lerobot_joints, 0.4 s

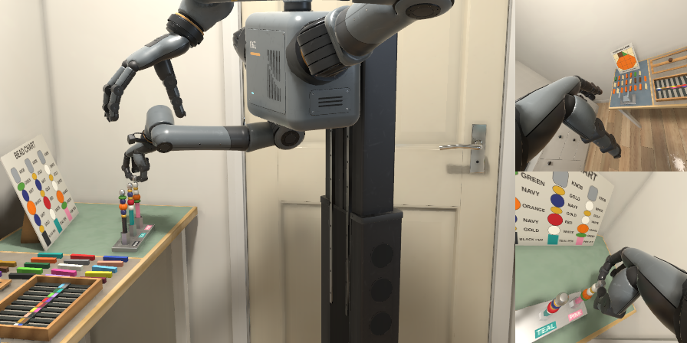R joints -30 20 9 123 -14 -78 71, 327 -512 154, 5 -5 -100, 29 -96 6, 3, tips 16 32 107, 25 58 109, 6 45 63, -14 42 57. L joints 74 118 -61 128 -87 56 -143, 464 274 471, 6 -1 -100, -100 0 -6, 96, tips 17 13 122, 29 -106 123, 6 -107 125, -18 -107 121. Torso joints 804. Base. Camera 722 1416 639, -36 -90 -23, -93 38 -2
{"right_j1.pos": -30.3, "right_j2.pos": 19.6, "right_j3.pos": 9.1, "right_j4.pos": 122.6, "right_j5.pos": -13.5, "right_j6.pos": -78.2, "right_j7.pos": 71.2, "right_grip.pos": 3, "right_thumb_x.pos": 16.4, "right_thumb_y.pos": 31.8, "right_thumb_z.pos": 106.9, "right_index_x.pos": 24.9, "right_index_y.pos": 57.7, "right_index_z.pos": 108.8, "right_middle_x.pos": 5.6, "right_middle_y.pos": 44.7, "right_middle_z.pos": 63.2, "right_ring_x.pos": -13.5, "right_ring_y.pos": 42.4, "right_ring_z.pos": 56.6, "left_j1.pos": 73.6, "left_j2.pos": 117.8, "left_j3.pos": -60.6, "left_j4.pos": 127.6, "left_j5.pos": -86.7, "left_j6.pos": 55.6, "left_j7.pos": -143.1, "left_grip.pos": 100, "left_thumb_x.pos": 16.9, "left_thumb_y.pos": 12.6, "left_thumb_z.pos": 122.0, "left_index_x.pos": 29.1, "left_index_y.pos": -106.0, "left_index_z.pos": 123.5, "left_middle_x.pos": 5.6, "left_middle_y.pos": -106.9, "left_middle_z.pos": 124.6, "left_ring_x.pos": -18.0, "left_ring_y.pos": -107.0, "left_ring_z.pos": 121.0, "t1.pos": 804.0, "forward.pos": 0.0, "left.pos": 0.0, "turn_left.pos": 0.0}

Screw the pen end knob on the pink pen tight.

{"right_j1.pos": -11.4, "right_j2.pos": 11.4, "right_j3.pos": 11.3, "right_j4.pos": 109.9, "right_j5.pos": -27.3, "right_j6.pos": -107.5, "right_j7.pos": 96.0, "right_grip.pos": 0, "right_thumb_x.pos": 18.5, "right_thumb_y.pos": 35.9, "right_thumb_z.pos": 105.9, "right_index_x.pos": 25.0, "right_index_y.pos": 53.5, "right_index_z.pos": 106.8, "right_middle_x.pos": 5.6, "right_middle_y.pos": 44.8, "right_middle_z.pos": 63.2, "right_ring_x.pos": -13.4, "right_ring_y.pos": 42.4, "right_ring_z.pos": 56.5, "left_j1.pos": 73.7, "left_j2.pos": 117.9, "left_j3.pos": -60.5, "left_j4.pos": 127.7, "left_j5.pos": -86.5, "left_j6.pos": 55.6, "left_j7.pos": -143.2, "left_grip.pos": 100, "left_thumb_x.pos": 16.8, "left_thumb_y.pos": 12.6, "left_thumb_z.pos": 122.0, "left_index_x.pos": 29.1, "left_index_y.pos": -106.0, "left_index_z.pos": 123.5, "left_middle_x.pos": 5.6, "left_middle_y.pos": -106.9, "left_middle_z.pos": 124.6, "left_ring_x.pos": -18.0, "left_ring_y.pos": -107.0, "left_ring_z.pos": 121.0, "t1.pos": 803.3, "forward.pos": 0.0, "left.pos": -0.2, "turn_left.pos": 0.0}
